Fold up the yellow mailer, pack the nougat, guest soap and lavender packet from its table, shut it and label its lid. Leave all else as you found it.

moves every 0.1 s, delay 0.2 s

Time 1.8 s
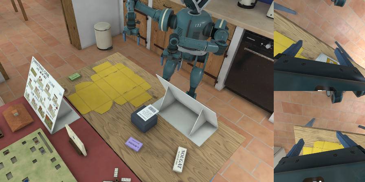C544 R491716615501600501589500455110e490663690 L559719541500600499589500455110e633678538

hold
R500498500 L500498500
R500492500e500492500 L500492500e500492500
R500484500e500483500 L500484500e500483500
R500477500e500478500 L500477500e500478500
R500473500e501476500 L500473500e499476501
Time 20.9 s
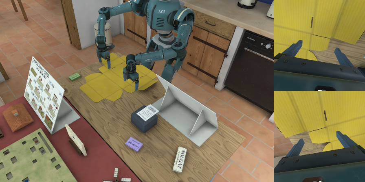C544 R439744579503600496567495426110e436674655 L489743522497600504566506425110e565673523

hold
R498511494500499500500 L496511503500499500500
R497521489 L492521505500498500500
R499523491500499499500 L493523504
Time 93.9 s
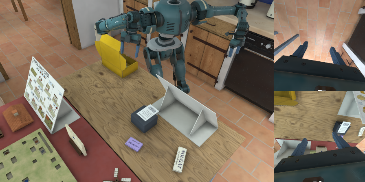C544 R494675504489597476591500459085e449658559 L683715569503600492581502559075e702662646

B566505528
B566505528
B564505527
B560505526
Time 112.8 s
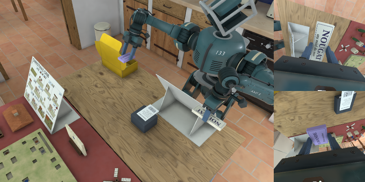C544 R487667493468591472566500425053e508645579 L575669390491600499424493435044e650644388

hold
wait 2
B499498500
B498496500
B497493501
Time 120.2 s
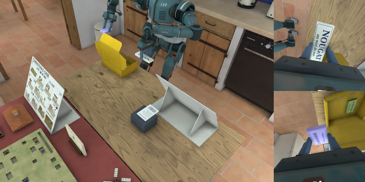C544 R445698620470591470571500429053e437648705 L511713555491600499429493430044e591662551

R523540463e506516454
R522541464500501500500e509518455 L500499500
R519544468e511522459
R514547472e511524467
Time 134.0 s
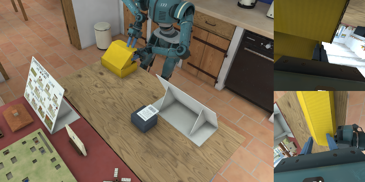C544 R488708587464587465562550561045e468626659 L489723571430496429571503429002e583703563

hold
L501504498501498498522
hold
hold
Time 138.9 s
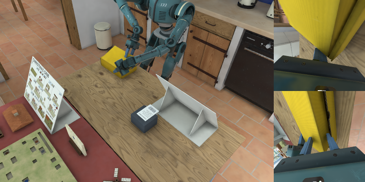C544 R484729583466588467563547562050e467639653 L458741557442570541549571449000e558690565

R509496509511499488526e493503505
R509499508509499490500
R508504506507500493500
R506510505504500496500
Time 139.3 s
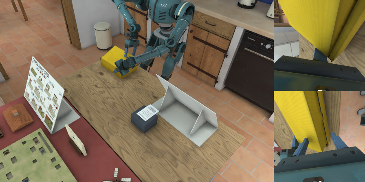C544 R487727587482597481568526568085e463641655 L458741557442570541549571449000e558690565

R504516504
R503519503
R502518502
R501515501
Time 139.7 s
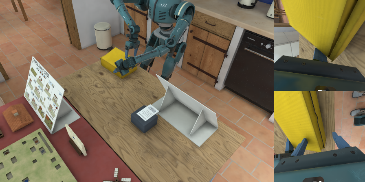C544 R489733588485598485569521569085e463644654 L458741557442570541549571449000e558690565

R501512501
R500507500
hold
R500501500
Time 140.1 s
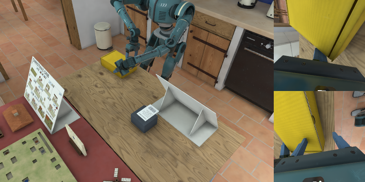C544 R489738588485598485569522569085e463647652 L458741557441570541549571449000e558690565

hold
R500499500 L500498498
R501491502 L501487488
R502481503e499487505 L504473479
R501472503e499480507 L513460479499500499500e513477486
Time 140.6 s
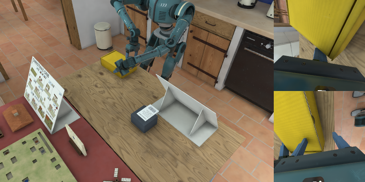C544 R490737589485598485569521569085e463647652 L458740556442570541549571449000e558690565

R499468502499498501490e498479510 L524455485496499497510e529474477
R492472499494495503500e494481514 L535463496492499493509
R484479496490492506500e492483517 L542475507488500488500
R479482493487490507490 L547481513485500485506
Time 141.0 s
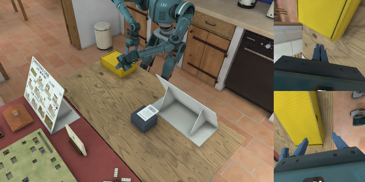C544 R489725590484597483567523570075e462640656 L465723549443574537552567447006e564681559

R475482491485489508500 L553481515483500484500
R473483490484488509489 L558483516483500484510
R473486488484488509500 L560488517484499485500
R473492486484488509490 L560493518487499487506e536482497
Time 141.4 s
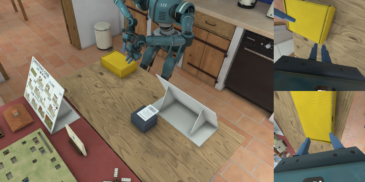C544 R480717586479589461553544572060e458634664 L487715554461590517564540434019e582670552

R474497484484488509500 L560498518490500489500e537486500
R475501484484488509490 L560503519492500491505
R475504483484487509500 L560506519493500492500
R476505482485488509493 L558506519493500492504
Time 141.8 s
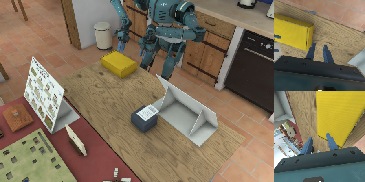C544 R467715579478572434530569566037e450637673 L516713563478597497570514430031e603662552

R479505484486490508500 L552506517494500493500
R485504489490493506500 L538505512495500495500
R492502496 L518503506
R498500499
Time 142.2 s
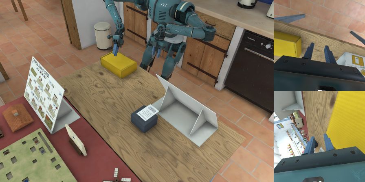C544 R459717573482557420513582555030e444648677 L536715569486598489571502430035e615662554

hold
hold
hold
B501501501
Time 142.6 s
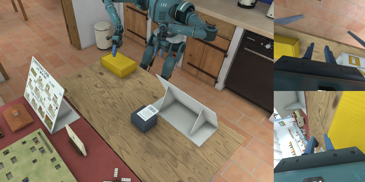C544 R458717572482555418511584553030e443651678 L539715570487598487571500429035e618662555

B506504507
L500500499 B516509519
B528517534
B538524546
B545529555
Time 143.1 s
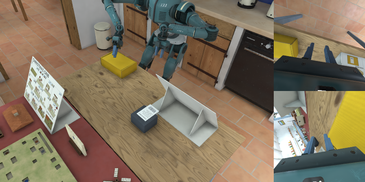C544 R461717564486554417509584554030e441651664 L542715565488598487573500432035e623662551

B550532561
B552533564
B552533563
B549532560
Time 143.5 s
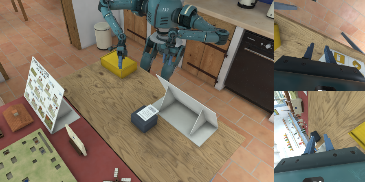C544 R475717530498555416501584555030e441651631 L554715543490598485583500444035e635662542

B542528553
B534522543
B525516532
B514509518
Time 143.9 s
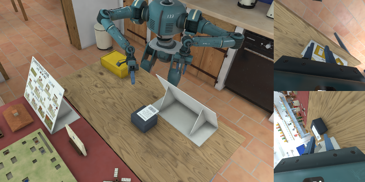C544 R501717488514555418491584554030e449651578 L577715516493598484592500461035e658662532

hold
L500499502500500499500
hold
hold
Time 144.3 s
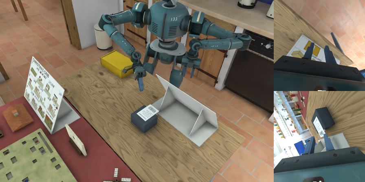C544 R509717480518555418488584554030e451651570 L583715511493598484594500465035e661662531

hold
hold
hold
R503513497490503499500
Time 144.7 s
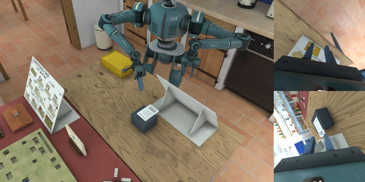C544 R509717480518555418488584553030e451651570 L583715512494598484594500465035e661662530

R506526493480506497500
R507533491475508496500
R509530490473508496500e517581503
R514525488477509497500e529562497
